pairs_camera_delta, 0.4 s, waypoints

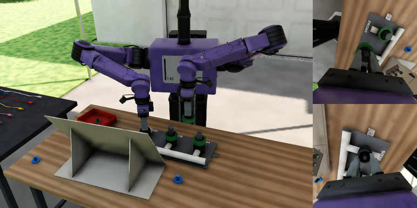R -54 97 1300, 5 87 49, -6 -49 87, 31. L 139 31 1231, 6 87 49, -25 49 -84, 23. Base. Camera 799, -6 -87 -49

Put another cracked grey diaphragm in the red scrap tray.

R: position x=+1 y=+10 z=+5 rotation rx=-0.2 ry=+0.0 rz=+0.0 | L: position x=+0 y=+0 z=+0 grip=-12 | base forward=+0 left=+0 turn_left=+0.0
